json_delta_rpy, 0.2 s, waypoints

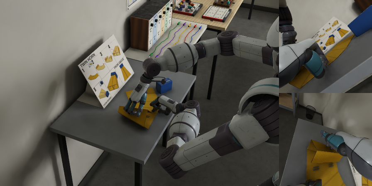R 737 14 83, -3 -13 -99, 29 95 -14, 0, tips 83 118 99, 33 101 130, 6 105 137. L 716 -93 16, 61 20 -77, -78 -2 -63, 0, tips 30 -54 100, 26 -59 153, 8 -54 93. Base. Camera -118 1221 1306, 47 -65 -60, -81 -59 1

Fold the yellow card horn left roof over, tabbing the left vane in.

{"right": {"position": {"x": 1.0, "y": -0.2, "z": -1.0}, "rotation": {"roll": 0.2, "pitch": 0.1, "yaw": -0.2}, "thumb": {"thumb_x": 0.0, "thumb_y": -0.2, "thumb_z": 0.8}, "index": {"index_x": 0.1, "index_y": -1.6, "index_z": -0.4}, "middle": {"middle_x": -0.3, "middle_y": -1.1, "middle_z": 0.1}}, "left": {"position": {"x": -0.4, "y": 1.9, "z": -8.4}, "rotation": {"roll": 0.3, "pitch": 0.5, "yaw": 0.0}, "thumb": {"thumb_x": 0.9, "thumb_y": -0.8, "thumb_z": 0.4}, "index": {"index_x": 0.8, "index_y": 7.9, "index_z": -2.3}, "middle": {"middle_x": -0.1, "middle_y": 0.3, "middle_z": 0.4}}, "base": {"forward": 0.5, "left": -0.7, "turn_left": 0.0}}
